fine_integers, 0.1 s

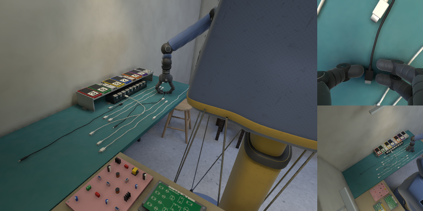R 564 -503 2, 0 -2 -100, 89 45 -1, 22, tips 0 -23 159, 15 21 160, -15 22 160. Base. Camera -7 686 629, 40 -77 -49, -87 -49 5
56399,-50342,242,16460,26615,-248,2229,0,-2338,15870,1517,2105,15981,-1517,2177,15996,0,0,0

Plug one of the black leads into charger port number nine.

56383,-50389,162,16465,26607,-267,1652,0,-1838,15870,1517,1605,15981,-1517,1677,15996,-2,-1,0
